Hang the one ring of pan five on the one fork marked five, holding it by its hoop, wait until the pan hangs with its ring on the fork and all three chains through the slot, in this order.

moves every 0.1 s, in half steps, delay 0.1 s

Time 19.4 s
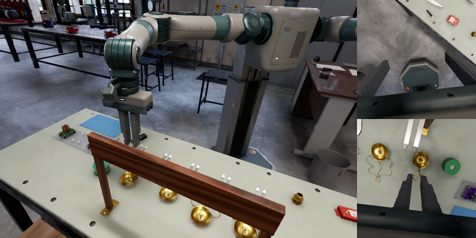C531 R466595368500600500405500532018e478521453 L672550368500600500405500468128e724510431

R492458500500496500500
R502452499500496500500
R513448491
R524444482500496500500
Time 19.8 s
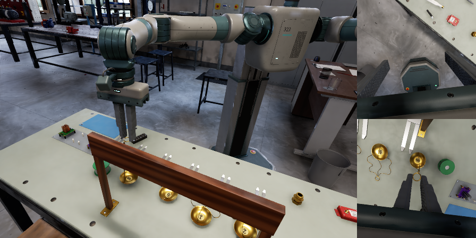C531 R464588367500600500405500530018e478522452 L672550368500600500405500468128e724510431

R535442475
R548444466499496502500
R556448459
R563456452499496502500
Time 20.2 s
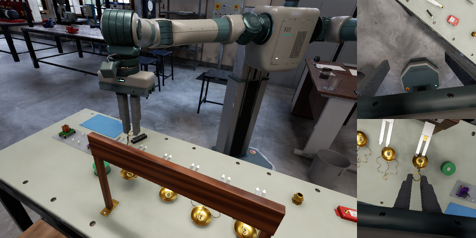C531 R470579362500600500404500528018e481527446 L672550368500600500405500468128e724510431

R565466451500496500500e545532428
R560476455
R551482461
R540488470
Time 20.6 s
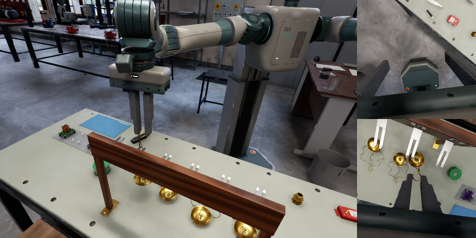C531 R480575354500600500404500526018e487531436 L672550368500600500405500468128e724509431

R532492478
hold
hold
hold
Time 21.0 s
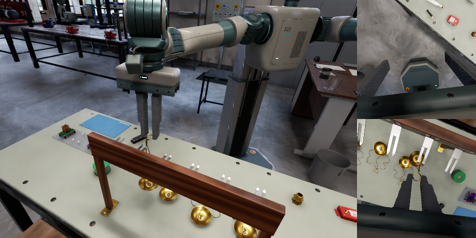C531 R483574351500600500404500526018e490532432 L672550368500600500405500468128e724509431

R503498503
hold
hold
hold
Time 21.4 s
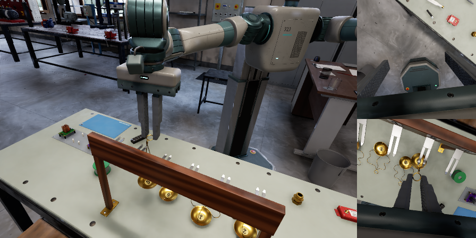C531 R484574351500600500404500526018e490532432 L672550368500600500405500468128e724509431

hold
hold
R501498504
hold
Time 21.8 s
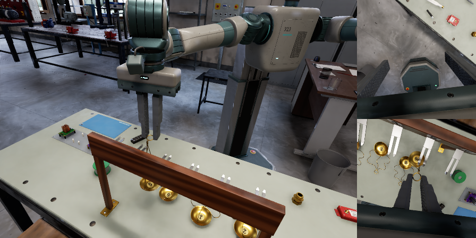C531 R484574350500600500404500526018e490532432 L672550368500600500405500468128e724509431

hold
hold
hold
hold
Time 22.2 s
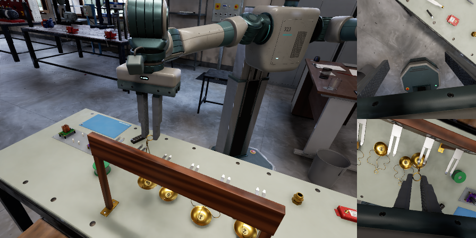C531 R483574351500600500404500526018e490532432 L672550368500600500405500468128e724509431

hold
hold
hold
hold
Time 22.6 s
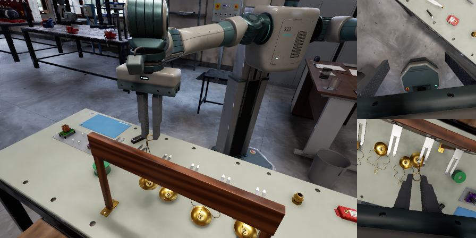C531 R483574351500600500404500526018e490532432 L672550368500600500405500468128e724509431

hold
hold
hold
hold
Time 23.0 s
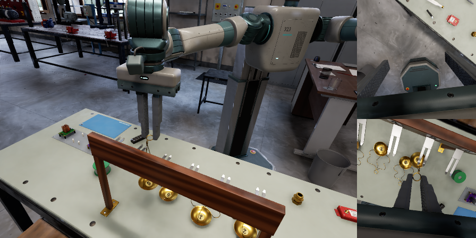C531 R483574351500600500404500526018e490532432 L672550368500600500405500468128e724509431

R502498501
R501498498
R500500494
R497500491
R496500486
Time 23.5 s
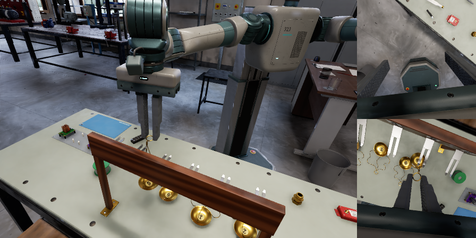C531 R483575350500600500404500526018e491533431 L672550368500600500405500468128e724509431

R493498483
R491498481
R491498481
R491498483
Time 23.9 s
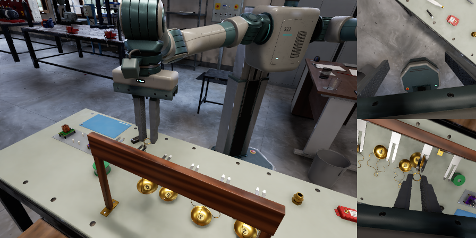C531 R482575346500600500404500526018e494533427 L672550368500600500405500468128e724509431

R492498485
R495500488
R496502493
R499504496
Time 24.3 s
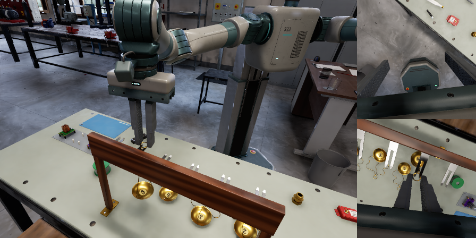C531 R481575344500600500404500526018e496532425 L672550368500600500405500468128e724509431

R500504500
hold
hold
hold
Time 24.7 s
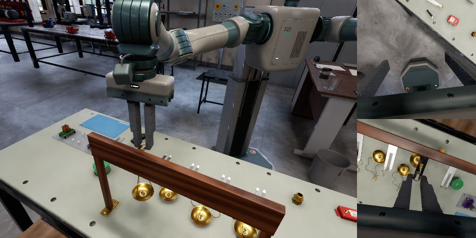C531 R480576343500600500404500526018e496532424 L672550368500600500405500468128e724509431

hold
hold
hold
hold
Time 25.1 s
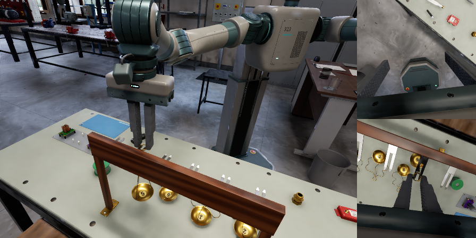C531 R480576343500600500404500526018e496532424 L672550368500600500405500468128e724509431

hold
hold
hold
hold
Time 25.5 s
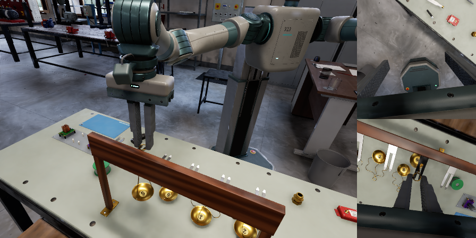C531 R480576343500600500404500526018e496532424 L672550368500600500405500468128e724509431

hold
hold
hold
hold
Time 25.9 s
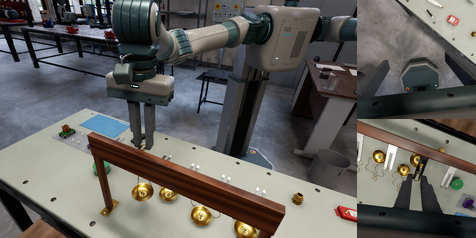C531 R480576343500600500404500526018e496532424 L672550368500600500405500468128e724509431

hold
R501500502500500500511
hold
hold
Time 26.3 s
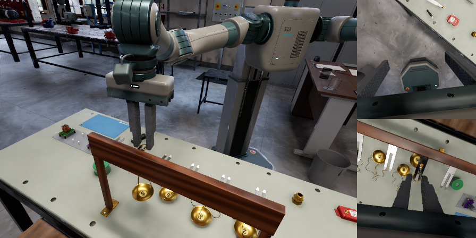C531 R480576343500600500404500526029e497533424 L672550368500600500405500468128e724509431

R503496505
R503496505500500500512
hold
R503494505500500500514
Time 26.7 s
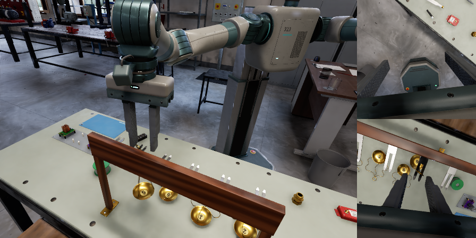C531 R480576343500600500404500526041e497533424 L672550368500600500405500468128e724509431

R503482505
R502468507
R505452516
R508444528
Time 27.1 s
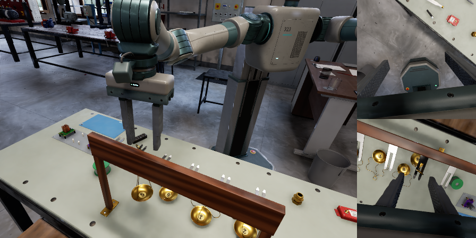C531 R480574343500600500404500526055e497531424 L672550368500600500405500468128e724509431

R511438545
R515438559e464480541
R518444566e459478552
R517454568e458476556
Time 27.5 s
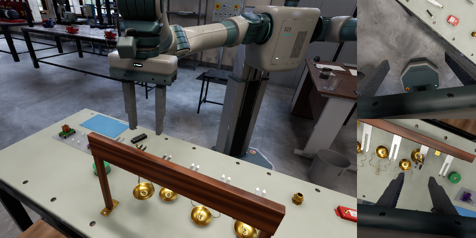C531 R482566348499600499404500526055e493530427 L672550368500600500405500468128e724509431

R516464563e464478550
R515474553
R512482537
hold
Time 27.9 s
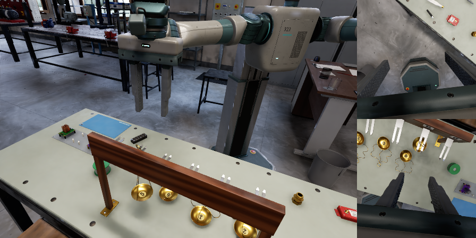C531 R484559358499600499404499526055e486525438 L672550369500600500405500468128e724510431

hold
R503498505
hold
hold
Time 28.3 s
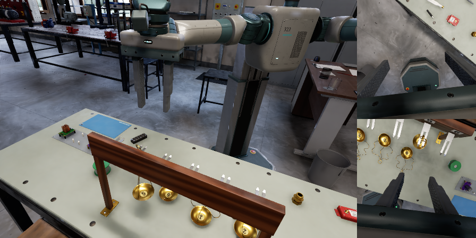C531 R485559360500600500404500526055e485525439 L672550368500600500405500468128e724510431

hold
hold
hold
hold
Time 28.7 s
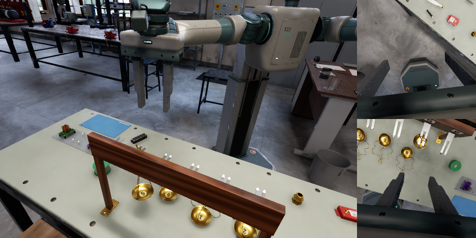C531 R485559360500600500404500526055e485525439 L672550368500600500405500468128e724509431

hold
hold
hold
hold
